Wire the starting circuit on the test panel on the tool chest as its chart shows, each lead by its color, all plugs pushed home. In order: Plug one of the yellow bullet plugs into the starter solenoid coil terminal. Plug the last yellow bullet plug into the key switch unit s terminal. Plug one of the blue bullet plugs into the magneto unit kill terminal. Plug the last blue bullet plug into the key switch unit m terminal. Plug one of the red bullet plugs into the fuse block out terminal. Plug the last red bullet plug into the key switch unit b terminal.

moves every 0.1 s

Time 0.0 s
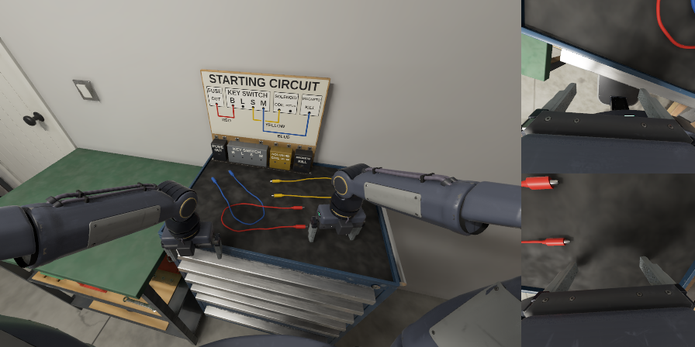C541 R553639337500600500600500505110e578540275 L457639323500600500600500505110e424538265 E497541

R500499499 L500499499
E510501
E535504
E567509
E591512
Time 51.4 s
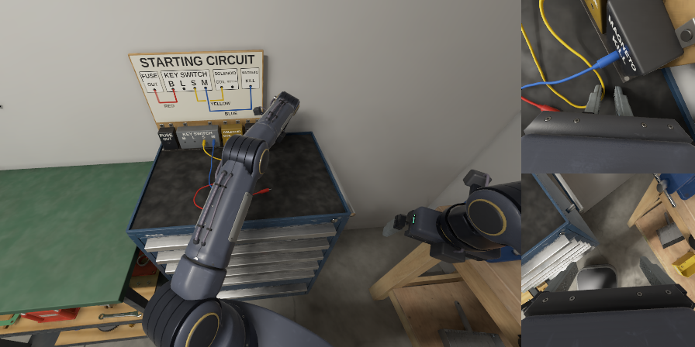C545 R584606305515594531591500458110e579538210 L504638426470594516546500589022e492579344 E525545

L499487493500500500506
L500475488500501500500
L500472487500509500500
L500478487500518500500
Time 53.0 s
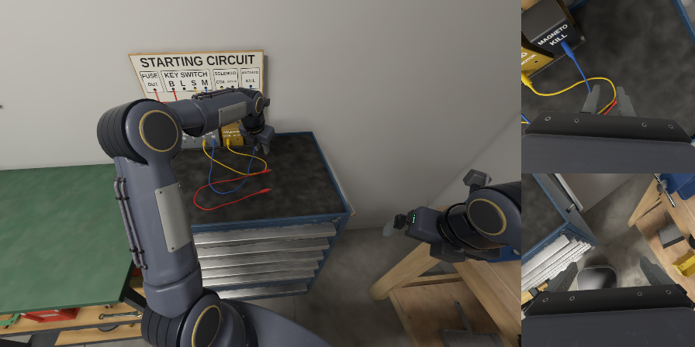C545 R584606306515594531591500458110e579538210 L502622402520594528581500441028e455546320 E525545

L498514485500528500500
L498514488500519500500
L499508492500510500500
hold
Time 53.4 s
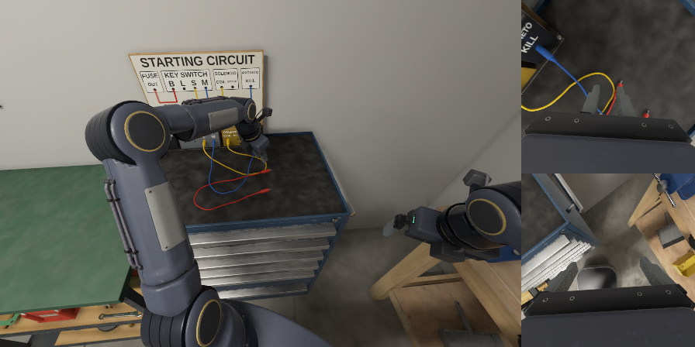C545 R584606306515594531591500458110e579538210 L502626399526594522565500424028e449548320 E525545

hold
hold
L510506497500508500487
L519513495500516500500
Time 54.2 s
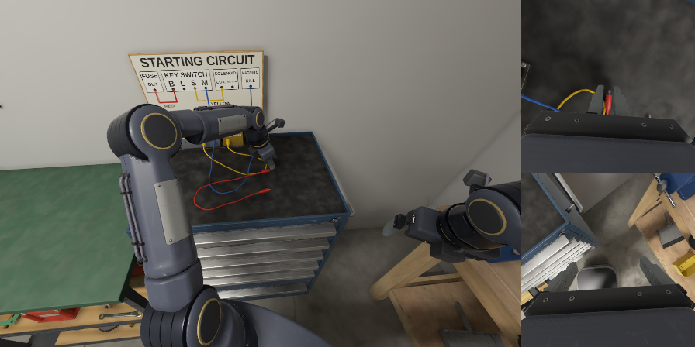C545 R584606306515594531591500458110e579538210 L511635397532594513540500408015e451553327 E525545

L503512498
L501510498
L497506498
L493502496
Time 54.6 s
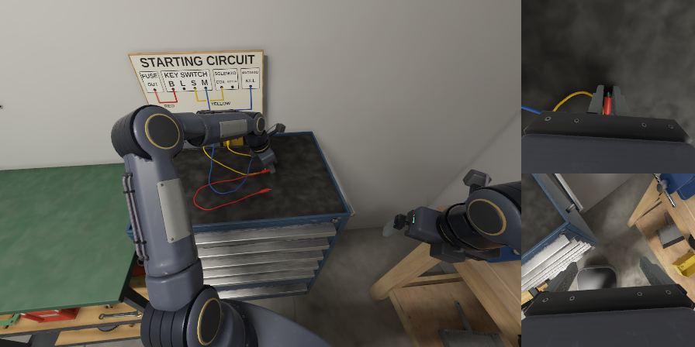C545 R584606306515594531591500458110e579538210 L511639396531594513538500408015e451554329 E525545

L492500496
L491500496
L491500496
L491500496500500500500
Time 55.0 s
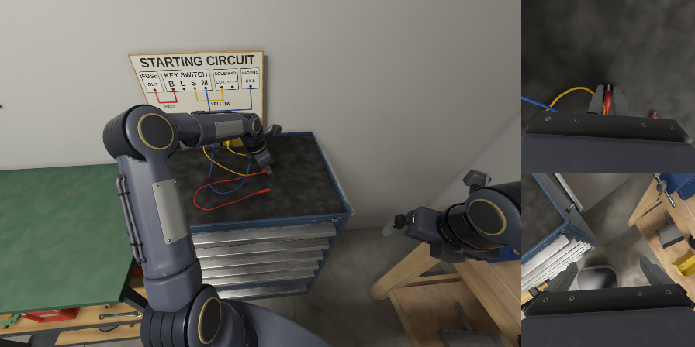C545 R584606306515594531591500458110e579538210 L508639395532594513538500408015e449553327 E525545

L491501496
L491501496
L493501496
L496501498499500500485
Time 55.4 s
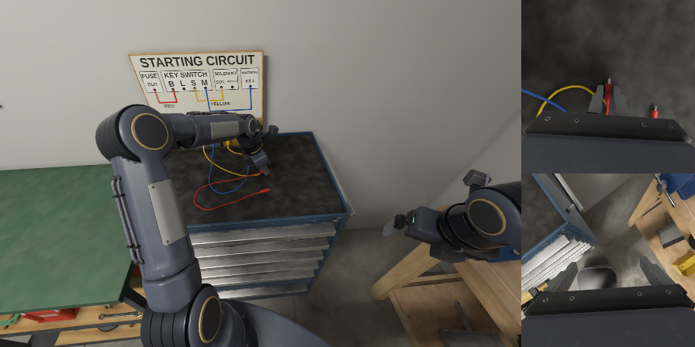C545 R584606306515594531591500458110e579538210 L505639394532594513538500408015e447552326 E525545

hold
L498501499
hold
hold
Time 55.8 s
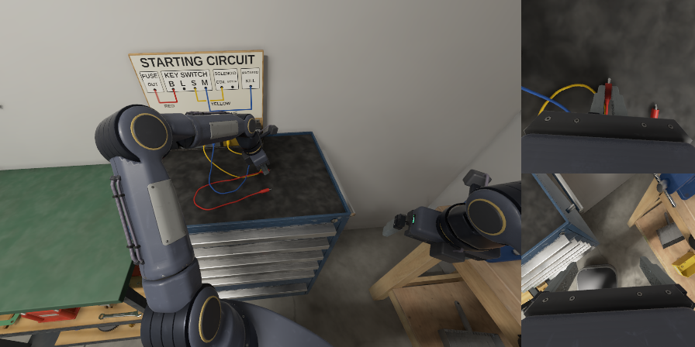C545 R584606306515594531591500458110e579538210 L505639394532594513538500408011e447552326 E525545

hold
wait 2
L497488499500499500500
L493474500500497501500
L486462502501493500500
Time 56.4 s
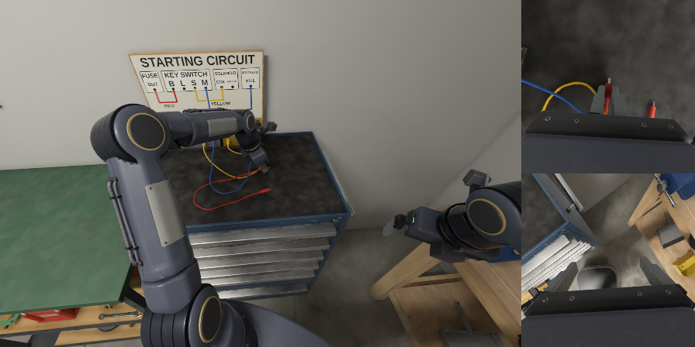C545 R584606306515594531591500458110e579538210 L504634394531594513540500408011e447551323 E525545

L477461502500489500500
L464467504500486500500
L455476506500483500500
L449487507500481500500
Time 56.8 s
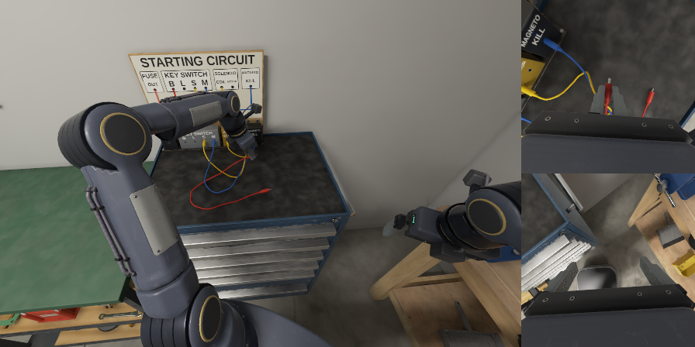C545 R584606306515594531591500458110e579538210 L493622395529594519554500416011e443546315 E525545

L447494507500480500500
L446499506500478500500
L446499506500477500500
L445500506500477501500
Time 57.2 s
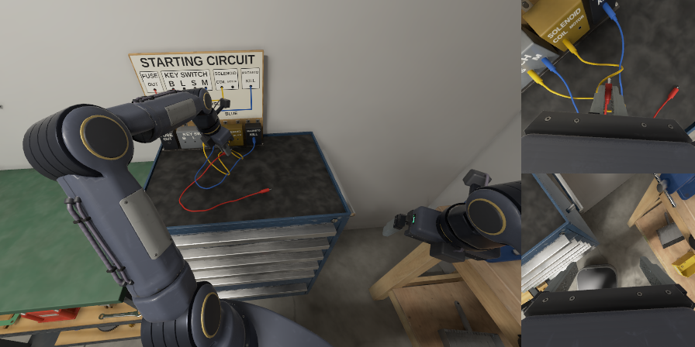C545 R584606306515594531591500458110e579538210 L467620399521594527580499440011e440544309 E525545

L447499506500477501500
L447499506500477501500
L445499506500477500500
L445499506500478500500
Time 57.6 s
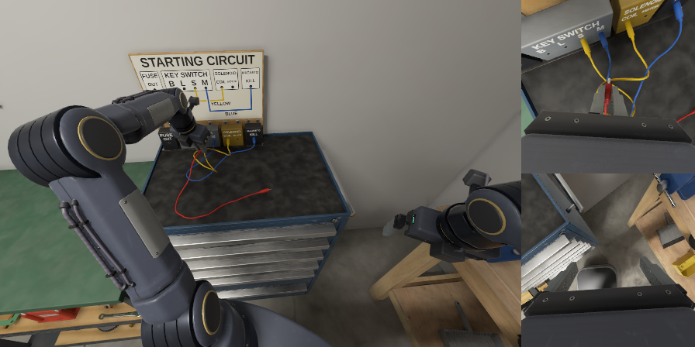C545 R584606306515594531591500458110e579538210 L445619402511594532595500469011e438544307 E525545

L446500506500479500500
L448502507500481501500
L449505509501483501500
L453511512501485501500
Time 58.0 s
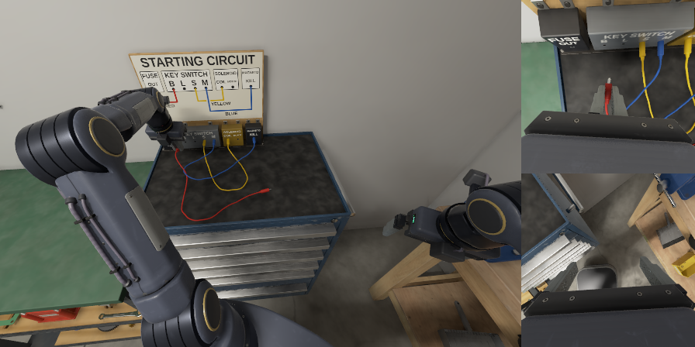C545 R584606306515594531591500458110e579538210 L423621405501594534600500497011e436546311 E525545

L460517513500488500500
L471520513500493500500
L482518511501496500500
L492511506
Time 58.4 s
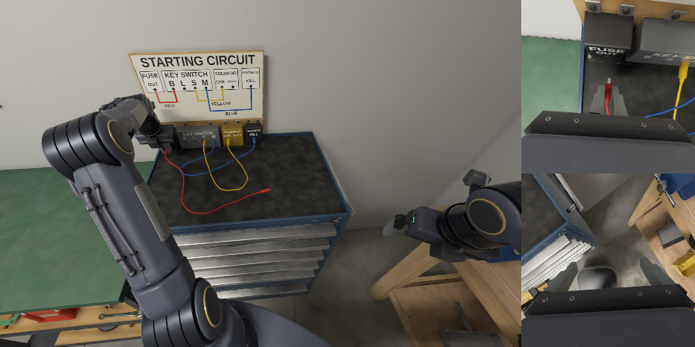C545 R584606306515594531591500458110e580538210 L410628411497594534600500509011e434552319 E525545

hold
hold
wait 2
L501498499
hold
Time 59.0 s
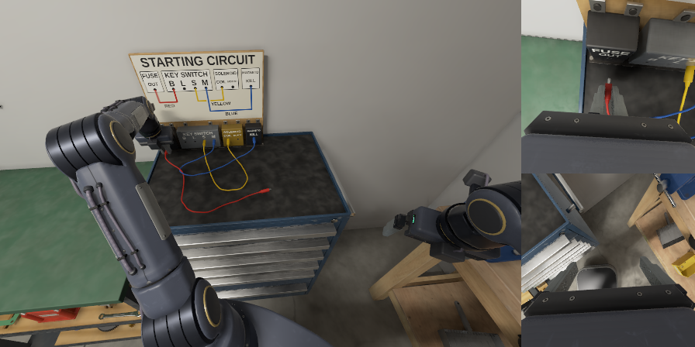C545 R584606306515594531591500458110e579538210 L409630412497594534600500510010e433553320 E525545

L501498499
hold
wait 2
L498499506501500500500
L496499513503501501500
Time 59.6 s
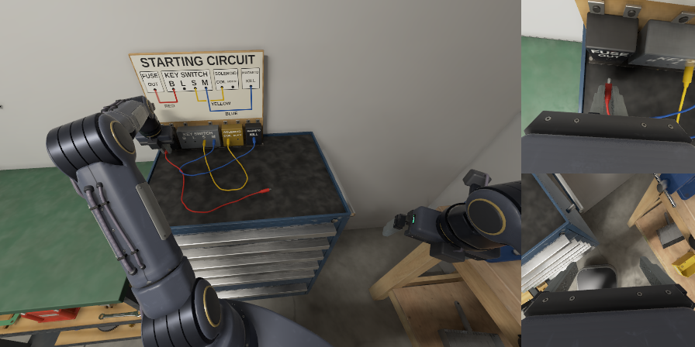C545 R584606306515594531591500458110e579538210 L409629413497594535600500510010e433553320 E525545

L496500515504501501500
L497498513504500501500
L498498510
L499498508
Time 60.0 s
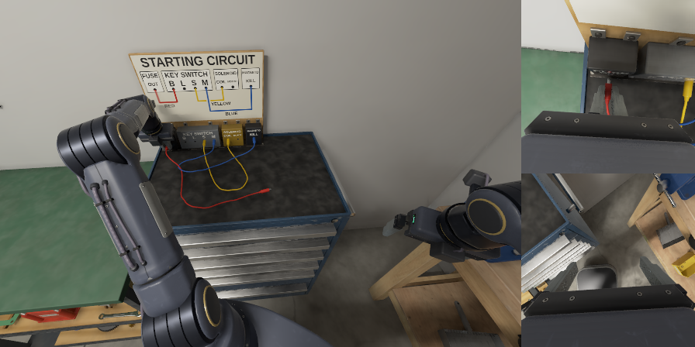C545 R584606306515594531591500458110e579538210 L408630418496592539600500509010e433556324 E525545

L500499507
L500499507
L499499509
L499499510
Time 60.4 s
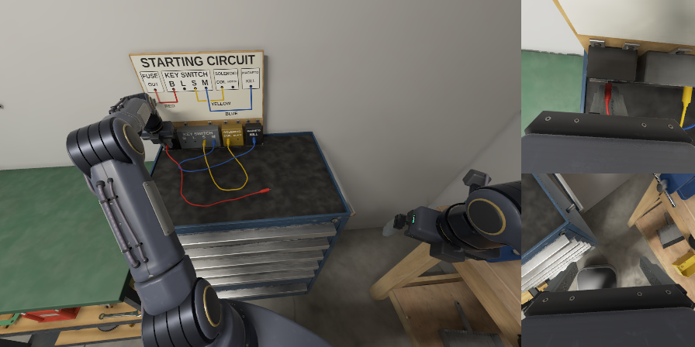C545 R584606306515594531591500458110e579538211 L407630422496593537600500509010e433559327 E525545

L499499509
hold
hold
L500499501
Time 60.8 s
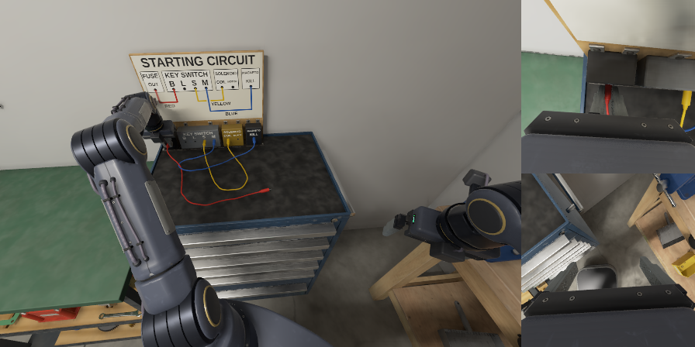C545 R584606306515594531591500458110e579538211 L407630423496593537600500509010e433560328 E525545

L500499498
L500499497
hold
hold
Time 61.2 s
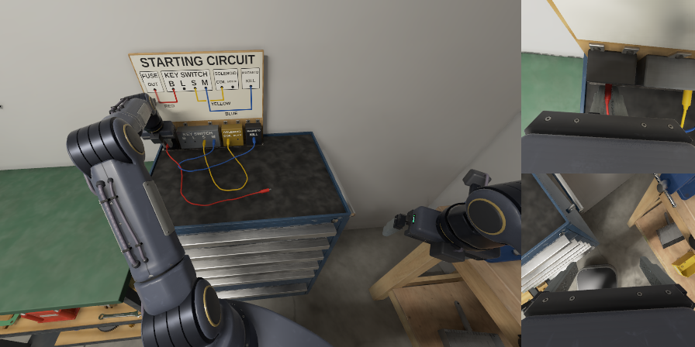C545 R584606306515594531591500458110e579538210 L407630422496592539600500509010e433558326 E525545

hold
hold
L500499498500500500517
hold
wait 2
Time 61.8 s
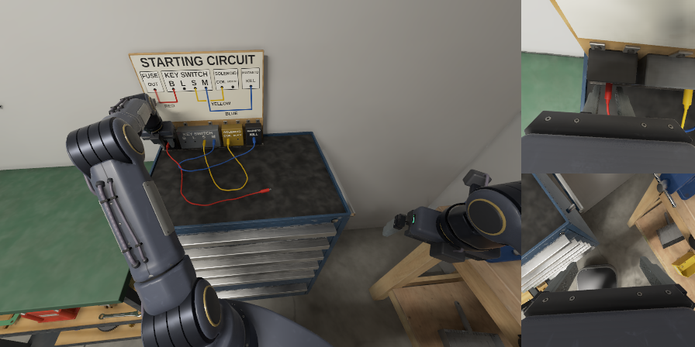C545 R584606306515594531591500458110e579538210 L407630422496592539600500509027e433558326 E525545

hold
L501498499
L502492496
L504480490
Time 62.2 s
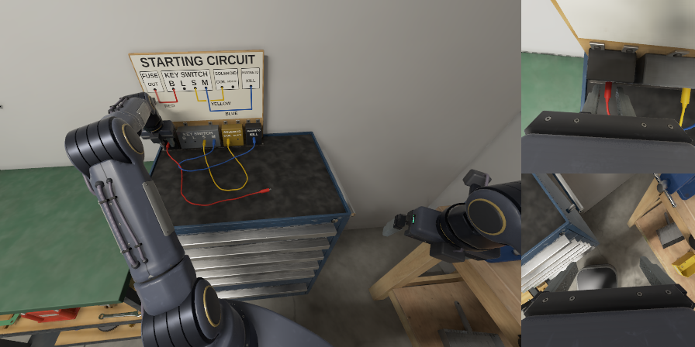C545 R584606306515594531591500458110e580538210 L408628421496592539600500509027e433558325 E525545

L512472483500503500500
L524470476500507500500
L537477472499512500500
L546486472499515500500
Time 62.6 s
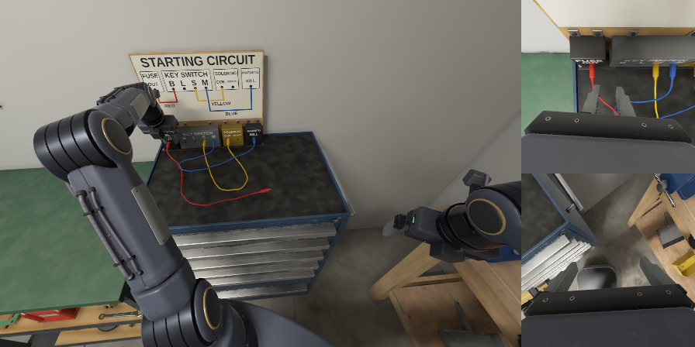C545 R584606306515594531591500458110e579538210 L417618413500592539600500500027e435549315 E525545

L550494473499518500500
L551497474499520500500
L553498473499523499500
L552499473499524499500
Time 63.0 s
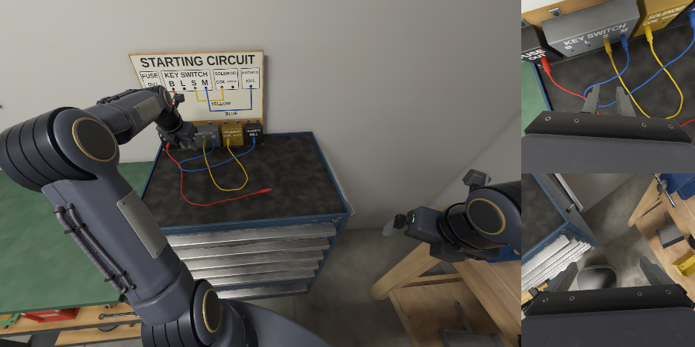C545 R584606306515594531591500458110e579538210 L438617402510593536596500471027e437543305 E525545

L550499474499524500500
L552499473499525500500
L552499473499525500500
L551498473499525500500
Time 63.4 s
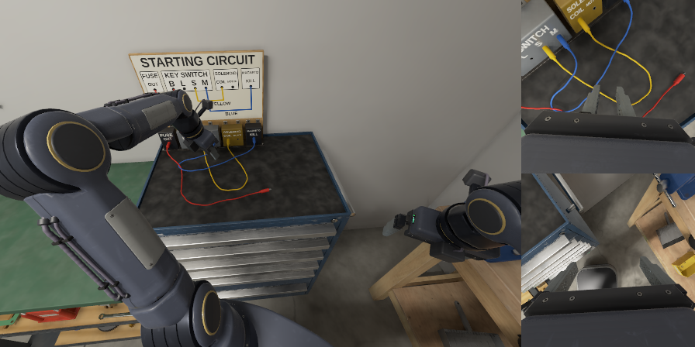C545 R584606306515594531591500458110e579538210 L462617390523593528577500436027e438540299 E525545

L551498474499524501500
L551499474499523501500
L551501473499522500500
L550503474499521500500
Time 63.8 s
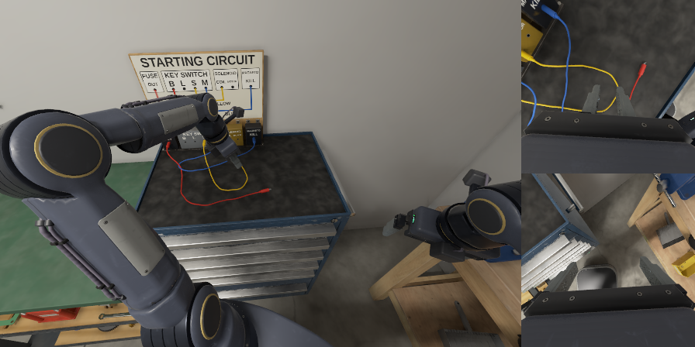C545 R584606306515594531591500458110e579538210 L481617381529594520555500417027e440539298 E525545

L549508475499519500500
L544514477499515500500
L537518480500512500500e502504514
L528520485500508500500
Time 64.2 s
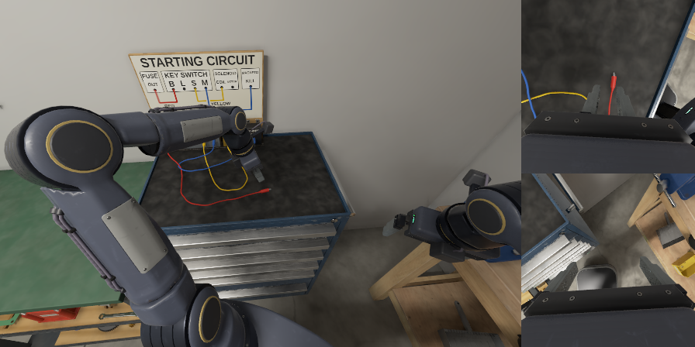C545 R584606306515594531591500458110e579538210 L501624371532594511533500405027e441541303 E525545

L515515491500504500500
L506506495
L501501498
L500499499
hold
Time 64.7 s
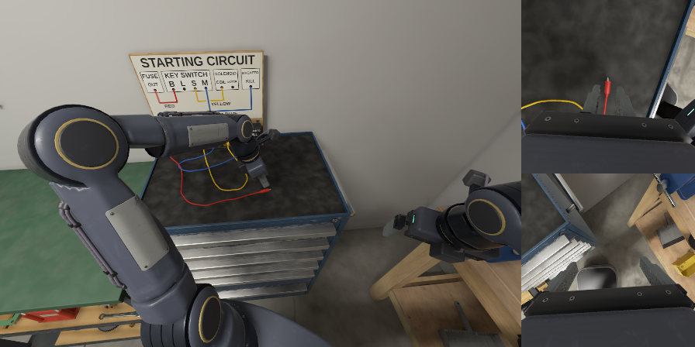C545 R584606306515594531591500458110e579538210 L504627370532594510531500405027e442541305 E525545

hold
hold
L498500499
hold
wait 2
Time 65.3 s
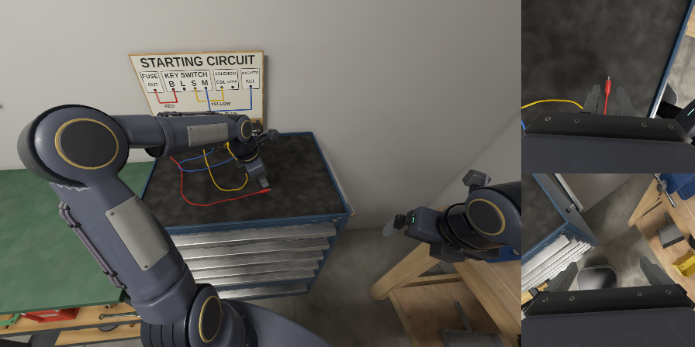C545 R584606306515594531591500458110e579538210 L504627370533594510531500405027e442541305 E525545

L500510499
L500521499500501500500
L500524499
L500520499
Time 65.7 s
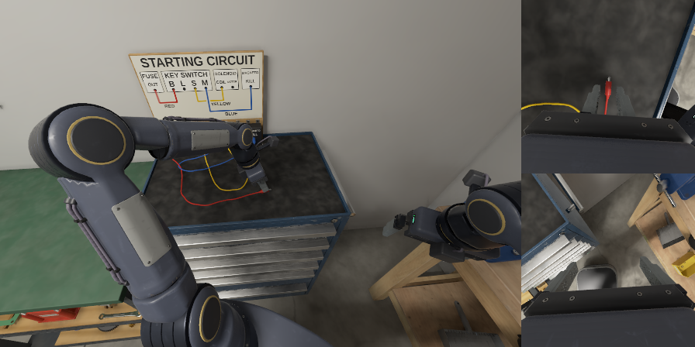C545 R584606306515594531591500458110e579538210 L504634370533594510530499405027e442543309 E525545

L500516499
L500512499
L500506499
hold
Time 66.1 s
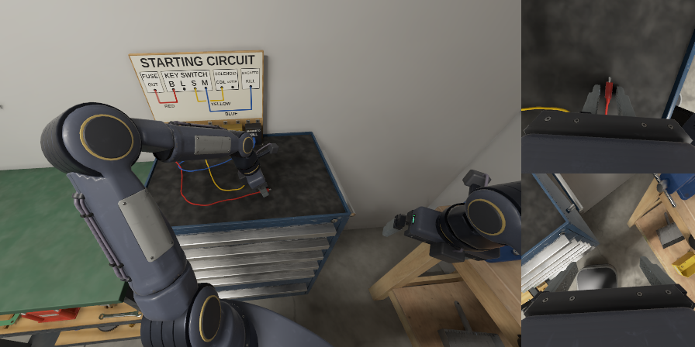C545 R584606306515594531591500458110e579538210 L504639370533594510530500405028e443544311 E525545

hold
L499501499500500500472
hold
hold
hold
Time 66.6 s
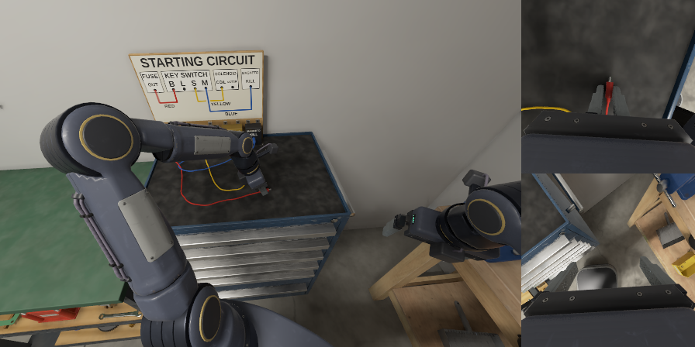C545 R584606306515594531591500458110e579538210 L504639370533594511530500405011e443544311 E525545

hold
hold
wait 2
L498487500500499500500
L494473502500496500500
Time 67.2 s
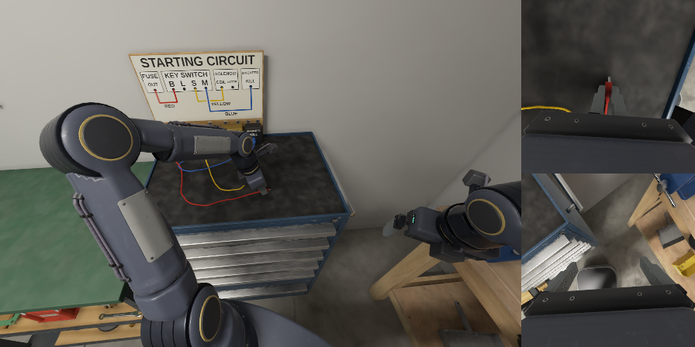C545 R584606306515594531591500458110e579538210 L503638370532594510531500405010e442543310 E525545

L486462507500492500500
L477460510500487500500
L467467516500482500500
L458477521500479500500
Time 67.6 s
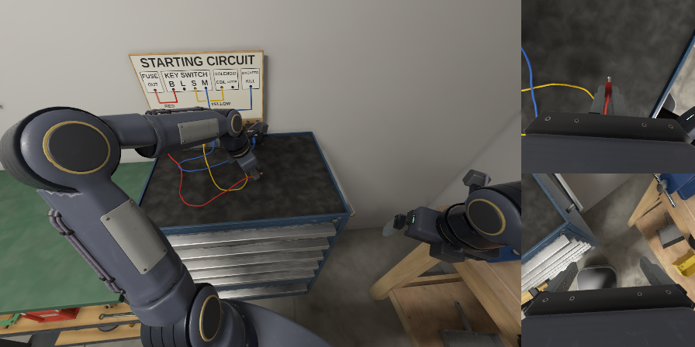C545 R584606306515594531591500458110e579538210 L494622375530594516547500412010e440540301 E525545

L452488524500476500500
L451496523500475500500
L449499524501473500500
L450499524501473501500
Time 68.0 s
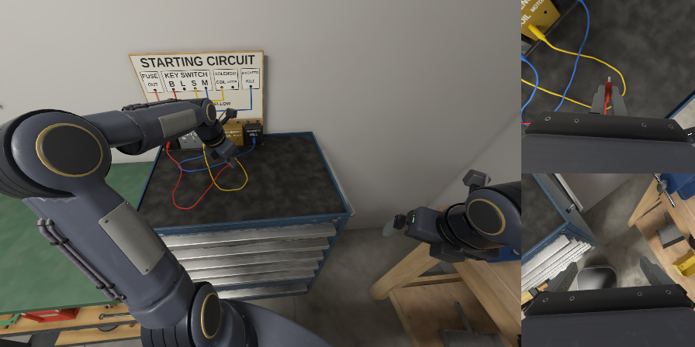C545 R584606306515594531591500458110e579538210 L476620384524594524572499431010e439540298 E525545

L450499523500473501500
L451499523500473500500
L450500523500473500500
L449500524500474500500
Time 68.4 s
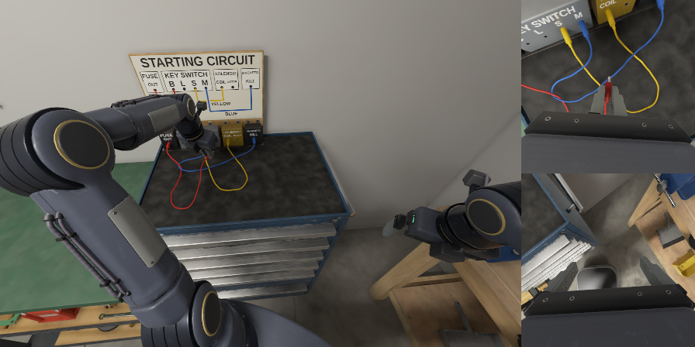C545 R584606306515594531591500458110e579538210 L453620395511594532595499469010e439541302 E525545

L451502525501476501500
L453505525501479501500
L458511526501482501500
L465516525500485500500
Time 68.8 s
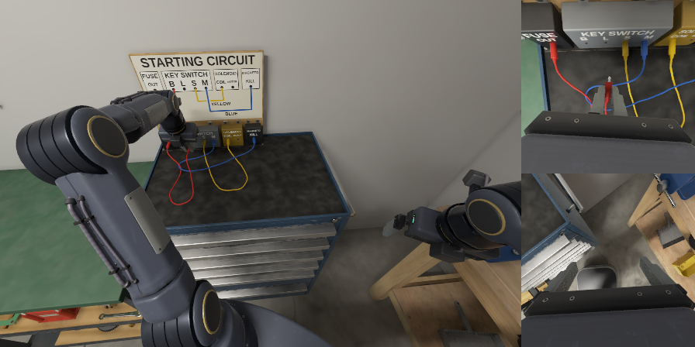C545 R584606306515594531591500458110e579538210 L433622406500594534600500500010e438545311 E525545

L475519521500490500500
L485518516
L492511508501499501500
L498503502
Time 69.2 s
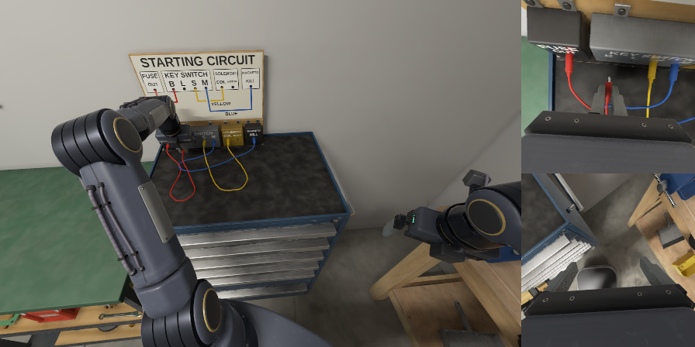C545 R584606306515594531591500458110e579538210 L425630413497594534600500509010e437551319 E525545

hold
hold
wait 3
L501498499
hold
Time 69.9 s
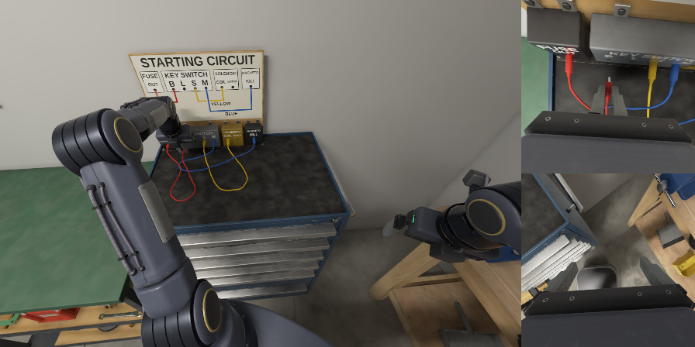C545 R584606306515594531591500458110e579538210 L425630414497594534600500509010e437551319 E525545

hold
hold
L498500505
L496500512
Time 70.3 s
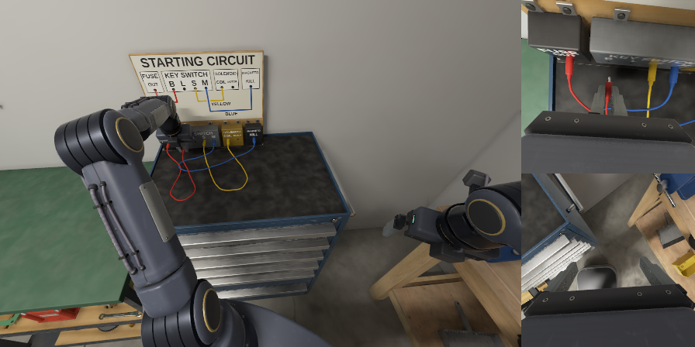C545 R584606306515594531591500458110e579538210 L425630415497594534600500509010e437551320 E525545

L496500514
L497499512
L498498509
L499499508
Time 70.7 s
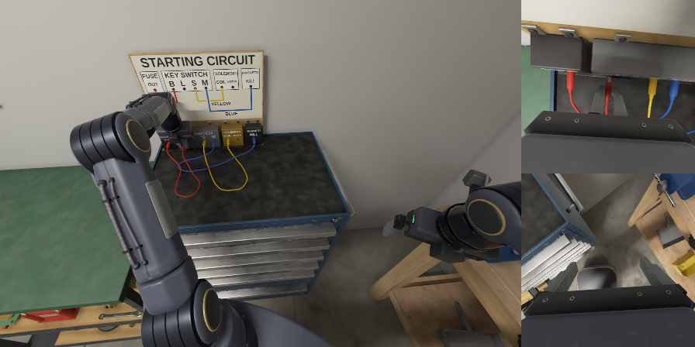C545 R584606306515594531591500458110e579538210 L424630420497594534600500509010e437555325 E525545

L500499507
L499499508
L499499509
L499499511
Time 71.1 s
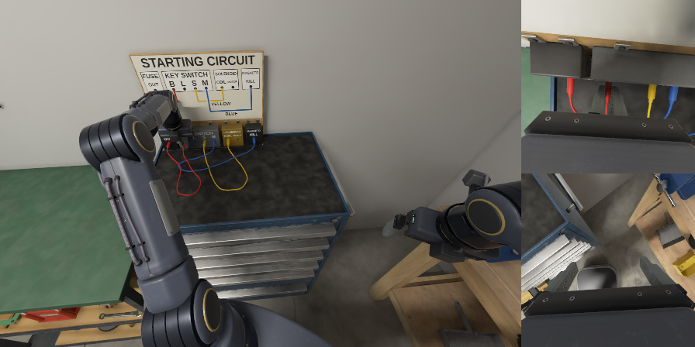C545 R584606306515594531591500458110e579538211 L423630423497595532600500509010e437558328 E525545

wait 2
L499499506503500500500
hold
L500499505
L500499502
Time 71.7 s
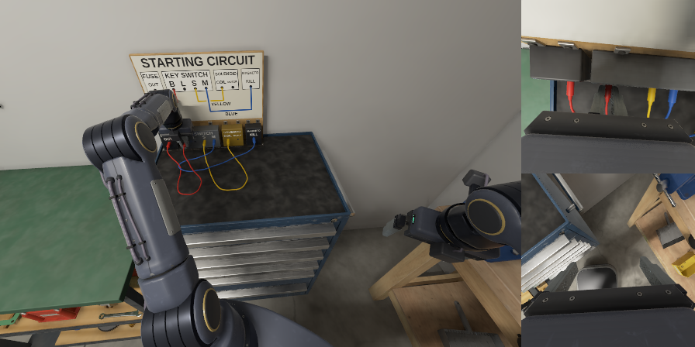C545 R584606306515594531591500458110e579538211 L423630424497595532600500509010e438559329 E525545

L500499498
hold
hold
L501499498
hold
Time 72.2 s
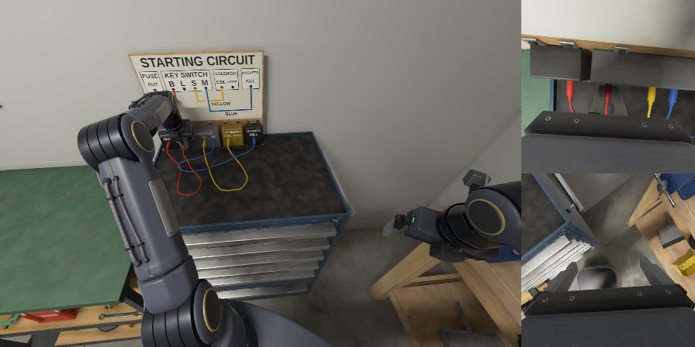C545 R584606306515594531591500458110e579538210 L423630423497594534600500509010e438557327 E525545

hold
L501499498500500500518
hold
hold
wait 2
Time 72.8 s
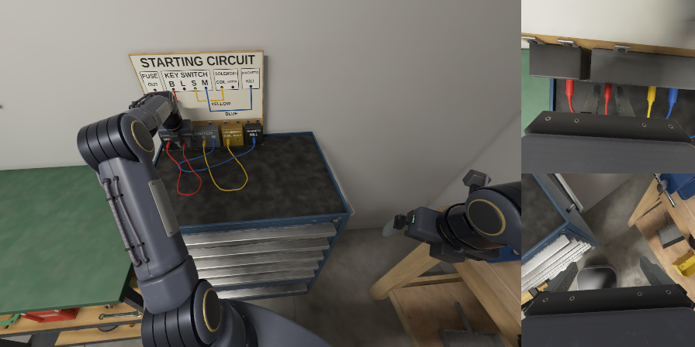C545 R584606306515594531591500458110e579538210 L424630423497594534600500509026e438557327 E525545

hold
L500497498
L500487494
L499476487
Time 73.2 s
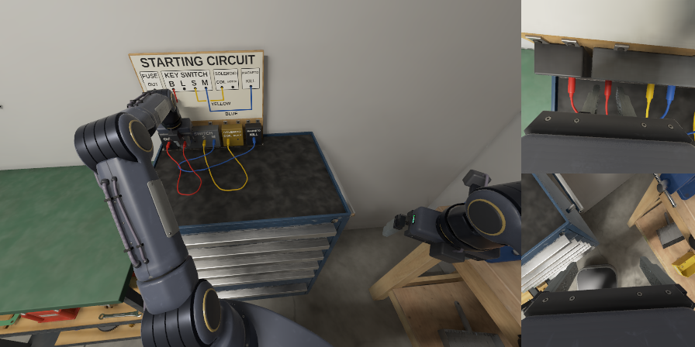C545 R584606306515594531591500458110e579538210 L424627421497594534600500509028e438556326 E525545

L496469477
L492468469
L487471462
L483475457
